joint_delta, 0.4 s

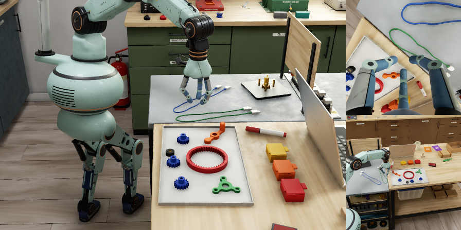R joints 114 58 53 8 72 -68, -287 -618 972, -1 -1 -100, 66 -75 0, 30, tips 0 -23 146, 20 12 147, -20 12 147. Torso joints 262. Base. Camera -1496 -1101 1621, 79 38 -48, 43 -90 0

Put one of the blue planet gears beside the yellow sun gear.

R499498503499499501501t500499500i500500500m500500500 B398502502
